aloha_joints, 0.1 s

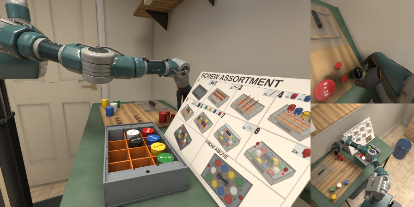R joints 71 40 -65 51 86 -58 -27, 724 -279 959, -2 -1 -100, 86 51 -2, 30, tips 15 16 124, 15 78 126, 6 43 74, -10 40 66, -21 39 59. Torso joints 741. Base. Camera 284 -881 1162, 42 88 -25, 91 -42 3
[1.246, 0.690, -1.134, 0.889, 1.509, -1.009, -0.476, 0.31, 0.015, 0.016, 0.124, 0.015, 0.078, 0.126, 0.006, 0.043, 0.074, -0.010, 0.040, 0.066, -0.021, 0.039, 0.059, 0.741, 0.000, 0.000, 0.000]

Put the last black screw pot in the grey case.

[1.227, 0.680, -1.130, 0.872, 1.510, -0.991, -0.492, 0.35, 0.015, 0.013, 0.124, 0.015, 0.081, 0.126, 0.006, 0.044, 0.074, -0.010, 0.040, 0.066, -0.021, 0.039, 0.059, 0.741, 0.000, 0.000, 0.000]
